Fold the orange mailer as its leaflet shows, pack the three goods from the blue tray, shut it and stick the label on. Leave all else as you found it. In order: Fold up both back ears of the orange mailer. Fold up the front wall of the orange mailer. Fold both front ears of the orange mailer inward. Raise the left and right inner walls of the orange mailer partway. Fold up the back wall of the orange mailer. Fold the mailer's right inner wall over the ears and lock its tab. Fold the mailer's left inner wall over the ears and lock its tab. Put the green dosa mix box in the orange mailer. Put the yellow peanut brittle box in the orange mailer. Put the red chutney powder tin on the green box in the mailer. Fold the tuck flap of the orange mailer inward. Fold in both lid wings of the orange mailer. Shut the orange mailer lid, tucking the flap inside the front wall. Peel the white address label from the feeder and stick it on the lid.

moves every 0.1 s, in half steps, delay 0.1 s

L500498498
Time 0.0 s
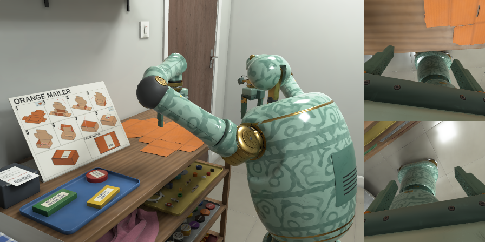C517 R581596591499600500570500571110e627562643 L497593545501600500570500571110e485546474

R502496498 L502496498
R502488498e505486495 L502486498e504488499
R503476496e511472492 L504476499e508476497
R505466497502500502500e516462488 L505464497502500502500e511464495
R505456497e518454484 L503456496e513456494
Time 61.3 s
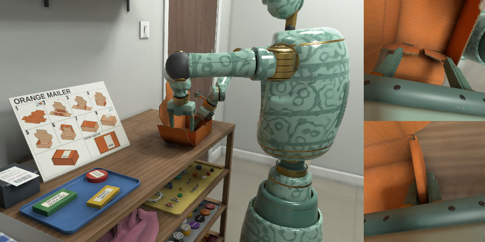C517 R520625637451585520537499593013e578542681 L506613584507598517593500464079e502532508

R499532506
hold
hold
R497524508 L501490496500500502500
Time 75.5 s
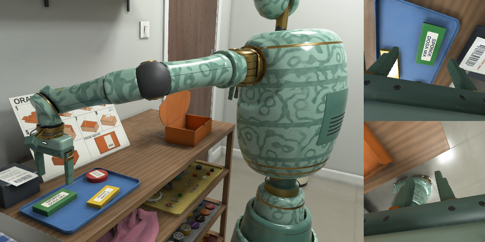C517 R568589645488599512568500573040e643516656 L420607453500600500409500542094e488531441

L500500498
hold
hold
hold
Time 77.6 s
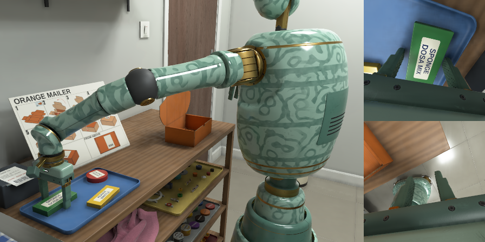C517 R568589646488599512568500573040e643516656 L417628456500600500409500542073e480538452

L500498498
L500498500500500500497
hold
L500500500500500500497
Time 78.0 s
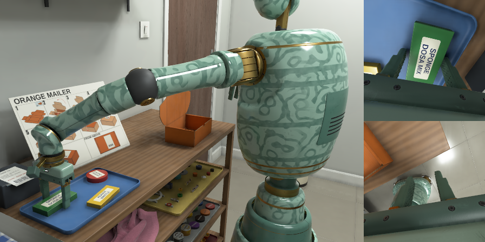C517 R568589646488599512568500573040e643516656 L417628456500600500409500542067e480538452

hold
L500500500500500500497
L502498500
L502498500500500500497
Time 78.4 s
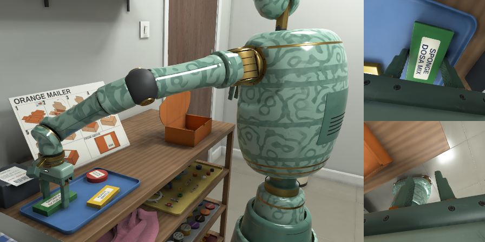C517 R568589646488599512568500573040e643516656 L417628456500600500409500542061e480538452

hold
L500500498500500500497
hold
L500500500500500500497
L500500500500500500497
L500500500500500500497
L500500500500500500497
hold
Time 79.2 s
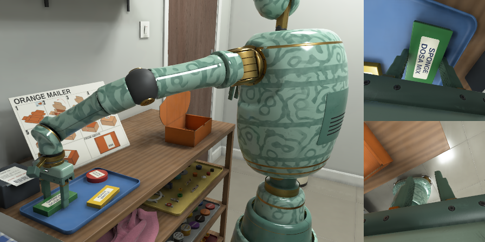C517 R568589646488599512568500573040e643516656 L417628456500600500409500542057e480538452

L500500500500500500497
L500496500
L502474500
L505452505500502500500
L526448530500510500500
L548458561500518500500
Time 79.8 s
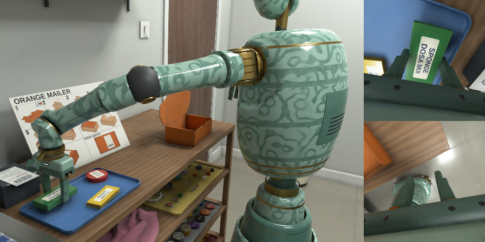C517 R568589646488599512568500573040e643516656 L418622457500600500410500543057e481536450

L560466575500520502500
L563468580500520500500
L565468580500522500500
L567472584500522498500
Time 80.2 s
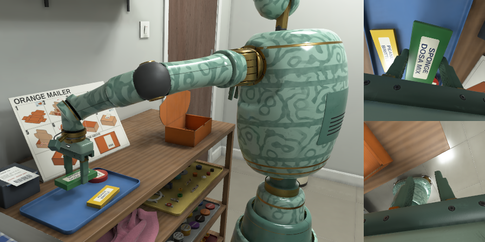C517 R568589646488599512568500573040e643516656 L430615472499600499417500555057e488532441

L574478591500524498500
L581482600500528498500
L586484605500528498500
L584484605502528498500
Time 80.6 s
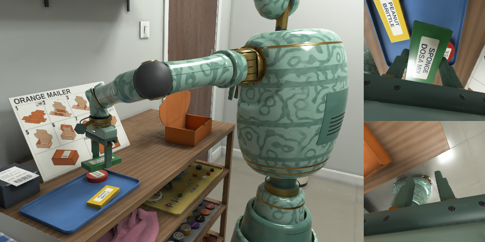C517 R568589646488599512568500573040e643516656 L445611492499600499428500570057e489531440

L584484605502528498500
L584484605500528498500e461500547
L586484605500528498500
L584482605500528500500
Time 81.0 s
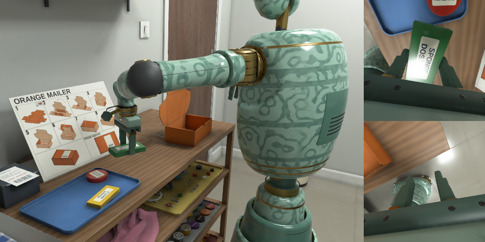C517 R568589645488599512568500573040e643516656 L462608514499600500443500582057e483532446

L584486603500528498500
L584484605500528498500
L586482605500528498500
L582484603500530500500
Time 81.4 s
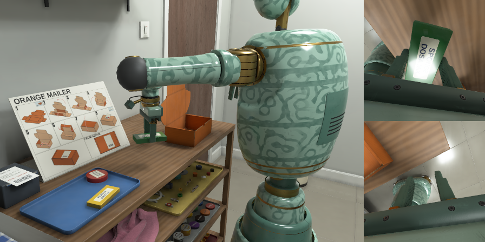C517 R568589646488599512568500573040e643516656 L479605535500600499461500592057e474532464

L578488608502538500500
L571494611502548498500e487494635
L568496617500556498500e498498641
L564498616500556500500
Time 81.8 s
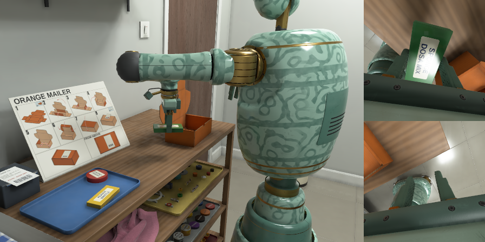C517 R568589646488599512568500573040e643516656 L494603558500600500490500599057e468531490

L565500614502552500500
L559500609502546498500
L550502606502532498500
L542502603502520498500
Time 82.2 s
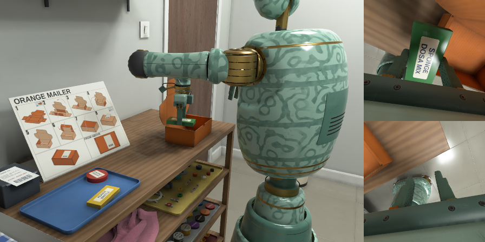C517 R568589646488599512568500573040e643516656 L506603582500600499525501597057e472533517

L537504598502512500500
L535504596502510500500
L535504596502510500500
L535506596502510500500
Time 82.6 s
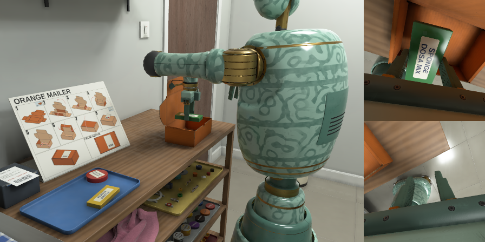C517 R568589646488599512568500573040e643516656 L514604602500600499534501594057e482535537

L530514587502508500500
L522524572502506500500
L508546544502504500500
L495568518
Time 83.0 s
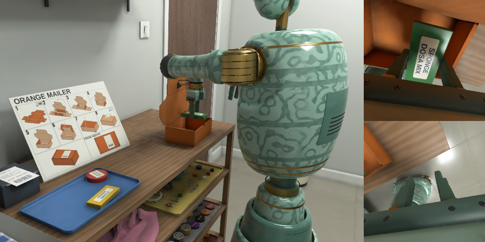C517 R568589646488599512568500573040e643516656 L520608619500600500539501592057e495539552

L492580503
L494578499
L494564499
L496548499500500500510
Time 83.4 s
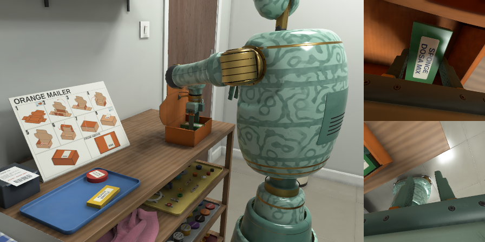C517 R568589646488599512568500573040e643516656 L519624620500600500540500592057e500548553

L498524500
hold
L498500498
hold
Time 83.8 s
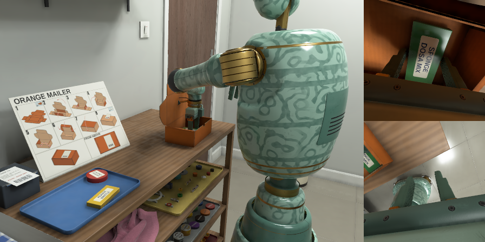C517 R568589646488599512568500573040e643516656 L519628620500600500540500592067e503552554

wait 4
L498498498
hold
hold
hold
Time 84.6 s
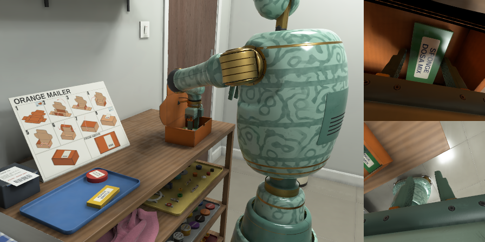C517 R568589646488599512568500573040e643516656 L518628620500600500540500592067e502552553

L500456498
L501416496
L498400486
L493408467500498500503
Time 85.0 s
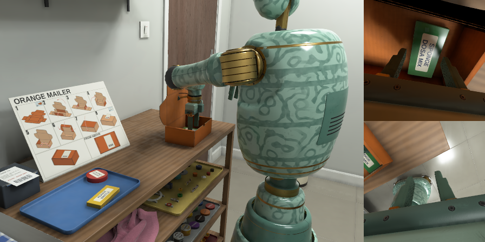C517 R568589646488599512568500573040e643516656 L518620620500600500540500592067e499548553

L481430437500490500500
L467454408500482500500
L455476391498472498500
L448488382498464498505
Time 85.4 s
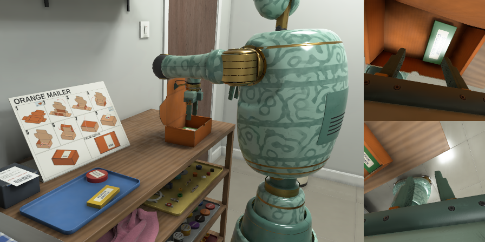C517 R568589646488599511568500573040e643516656 L515606608499600501534499594070e487537543

L447494377498460500500
L447494377498460500503
L445496377498460500500
L446496379498460500503
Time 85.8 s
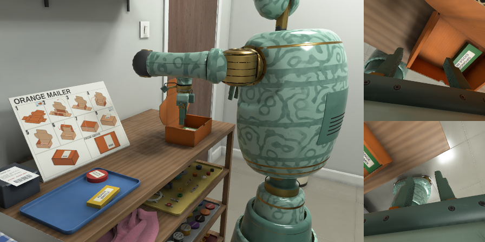C517 R568589646488599512568500573040e643516656 L505604584499600501508499600078e473532521

L445496377498460500500
L445496377498460498500
L446498379498460500500
L446500381498462500500
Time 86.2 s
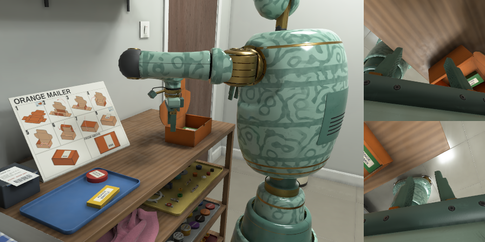C517 R568589646488599512568500573040e643516656 L494603559500600501480499598081e468530494

L446504385498462500500
L445508389498464500500
L445512389498464500500
L445512387498464500500
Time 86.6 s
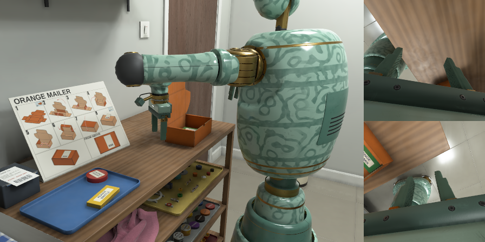C517 R568589646488599512568500573040e643516656 L483603536500600501455499589081e472530467

L447512389498464500500
L445512389498464500500
L447512391498466502500
L445510393500466502500
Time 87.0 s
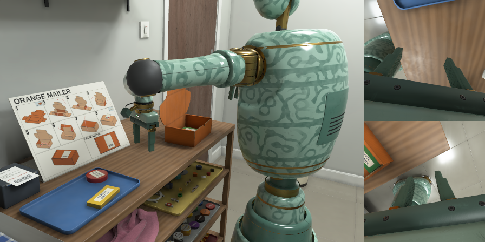C517 R568589646488599512568500573040e643516656 L472606513501600501433500575081e485531445

L446510393500466500500
L446510393500466500500
L447510391498466500500e546502460
L447512391498466500500e541506467
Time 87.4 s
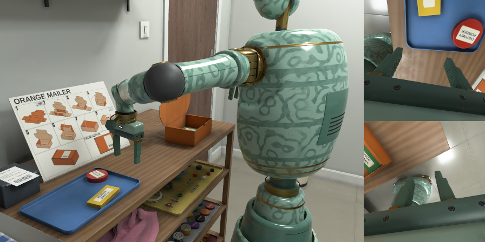C517 R568589646488599512568500573040e643516656 L461608491500600501417500556081e497531432

L446512395500466502500e531504478
L450510400500466502500e525502483
L469506435500478500500
L489500476
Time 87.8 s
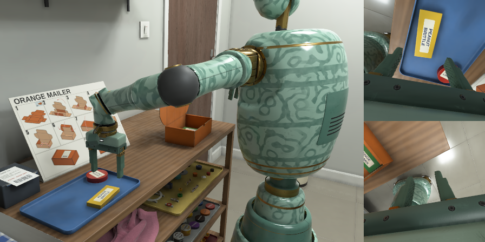C517 R568589646488599512568500573040e643516656 L451611469500600501406500534081e504532427

L498498498498500502500
hold
hold
hold
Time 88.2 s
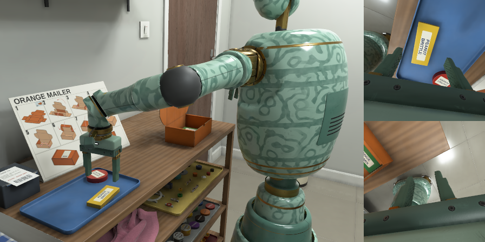C517 R568589646488599512568500573040e643516656 L449611466500600500405500531081e505532427

hold
hold
L500500502
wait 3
L504528513500500500497
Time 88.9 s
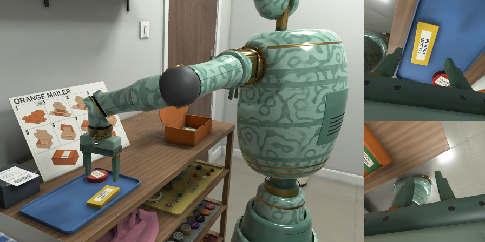C517 R568589646488599512568500573040e643516656 L449611466500600500405500531081e504532427

L509554523
L507562521500500500497
L504552513
L503544505502500500497
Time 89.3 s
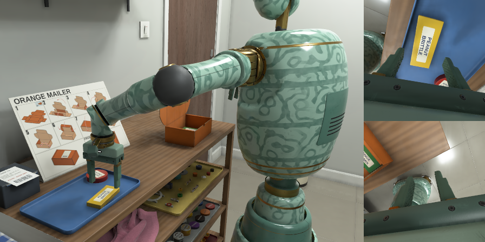C517 R568589646488599512568500573040e643516656 L450620469500600500405500531075e500532430

L502540500
L500524500500500500497
L500512500
L500512500502500502497
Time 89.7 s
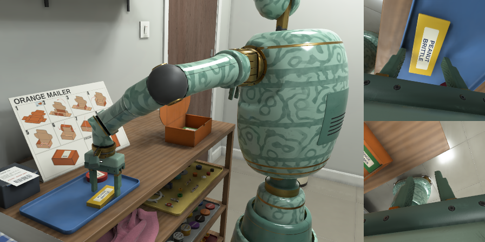C517 R568589646487599512568500573040e643516656 L451626470501600500405501531069e497532432

L500510500
L498510500502500502497
hold
L496510499501500504497
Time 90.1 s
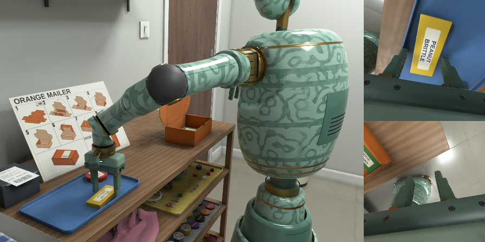C517 R568589646488599512568500573040e643516656 L451627470502600499405502531064e496532433

hold
L496510499503500505497
hold
L496510501503500505497
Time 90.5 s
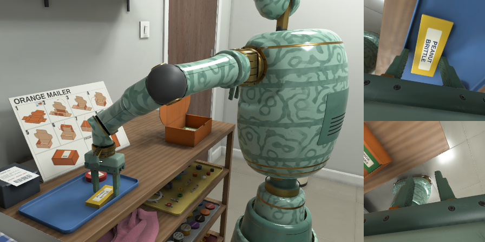C517 R568589646488599512568500573040e643516656 L451627470502600499405502531059e496532433

hold
L496510501501500504497
hold
L496510499503500505497
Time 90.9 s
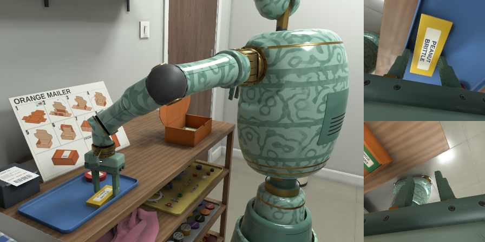C517 R568589646488599512568500573040e643516656 L451627470502600499405502531054e496532433

L496510499503500505500
L496510499503500505497
hold
L496510499501500504497
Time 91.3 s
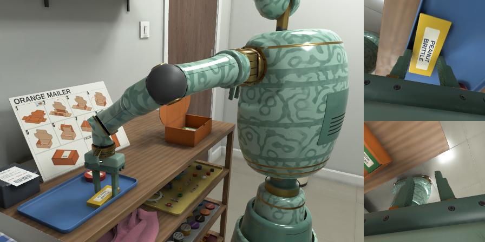C517 R568589646488599512568500573040e643516656 L451627470502600499405502531050e496532433

hold
L496510499501500504497
hold
L496510499503500505497
L496510499501500504497
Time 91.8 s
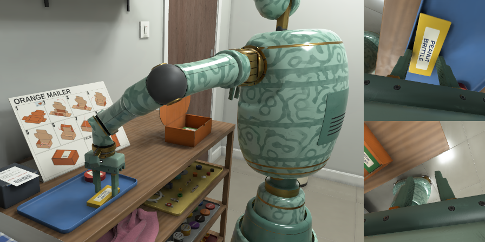C517 R568589646488599512568500573040e643516656 L451627470501600499405502531048e496532433

L496510499501500504497
L496510499502500502497
hold
L496510499503500505497
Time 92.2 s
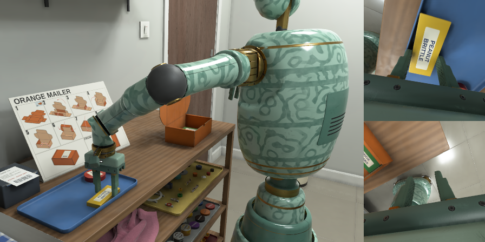C517 R568589646488599512568500573040e643516656 L451627470502600499405502531048e496532433

hold
L496510499501500504500
hold
hold
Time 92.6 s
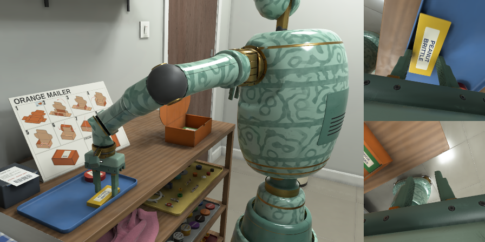C517 R568589646488599512568500573040e643516656 L451627470501600499405502531047e496532433

L496510499501500504497
hold
hold
R494498499
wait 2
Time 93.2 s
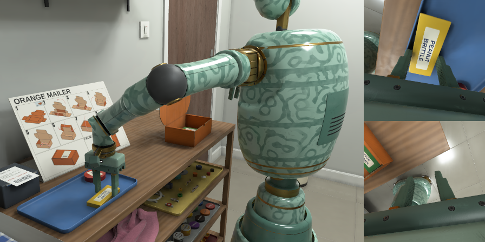C517 R568589646488599512568500574040e643516656 L451627470501600499405502531047e496532433

R498500498
hold
L496506499
L496498499
L494496501
L487496504502500502497
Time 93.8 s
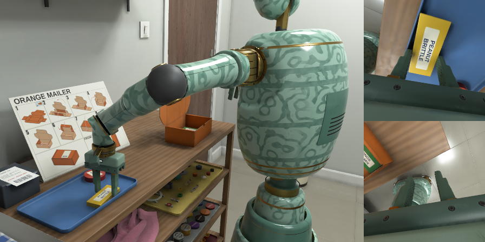C517 R567589645488599512568500573040e643516656 L451626470501600499405501531047e497532432

L485496506502500502500
L485498506502500502497
L489500505
L496502501500500500497
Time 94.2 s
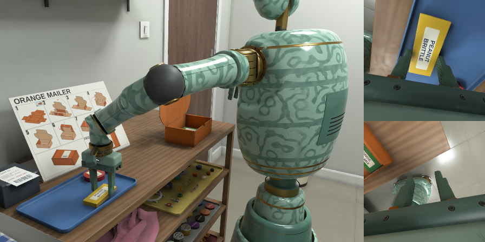C517 R567589645488599512568500573040e643516656 L448626471500600500405500531047e496532433

hold
hold
L500500500500500500507
hold
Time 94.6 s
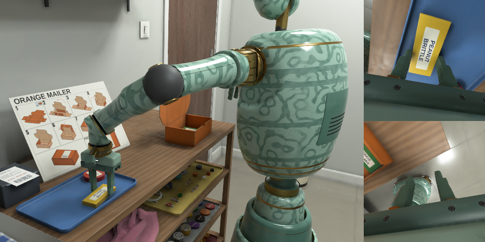C517 R567589645488599512568500573040e643516656 L447626471500600500405500531048e495532434

hold
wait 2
L500504500
L500506500
L500508498
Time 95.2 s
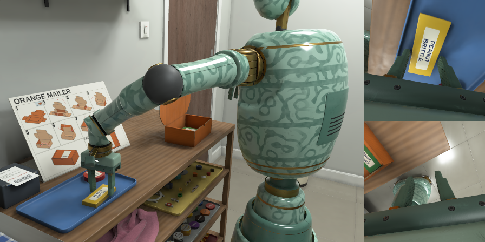C517 R567589645488599512568500573040e643516656 L447627471500600500405500531054e495532434

hold
L502502500
hold
L500500500500500500497
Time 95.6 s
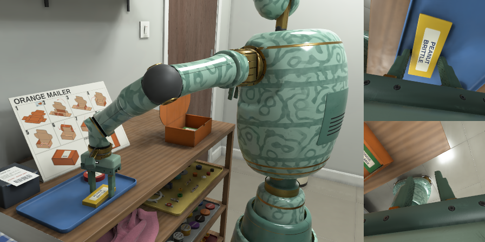C517 R567589645488599512568500573040e643516656 L447628471500600500405500531054e494532435

hold
L500500498500500500497
hold
L500500500500500500497
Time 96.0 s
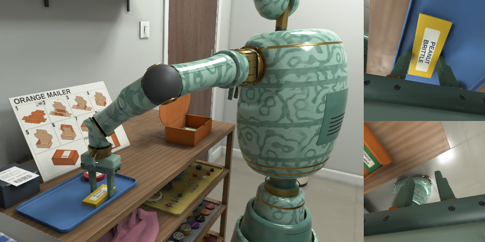C517 R567589645488599512568500573040e643516656 L447628471500600500405500531048e494532435

hold
L500500500500500500497
L500500500500500500497
L502500500500500500497
L502500500500500500497
hold
L500500498500500500497
hold
R504500501
hold
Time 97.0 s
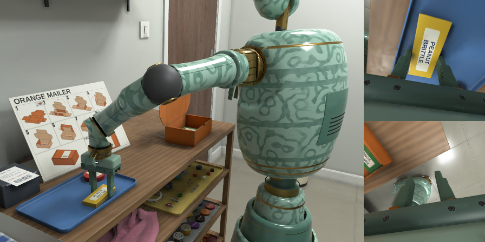C517 R567589645488599512568500573040e643516656 L447628471500600500405500531047e494532435

hold
hold
L500474500
L505450507500502500500e523500483
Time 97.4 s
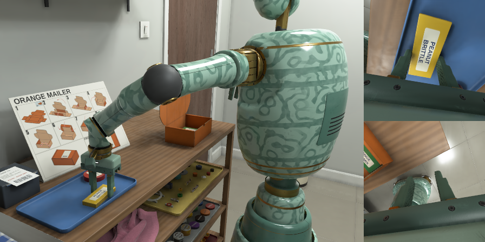C517 R568589646488599512568500573040e643516656 L447628471500600500405500531047e494532435

L523446536500512500500e518500486
L539454564500524500500e507500495
L549458582500528500500e495498505
L553462584500530500500e486500512
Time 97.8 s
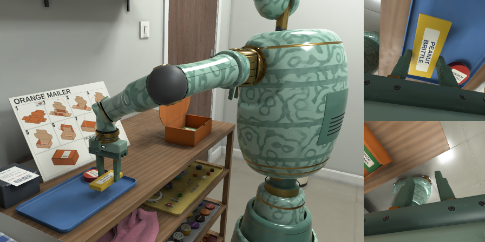C517 R568589646488599512568500573040e643516656 L453617480500600500409500542047e497532432

L557468593500532500500
L562472604500536500500
L567476613500538500500
L569478613500540498500
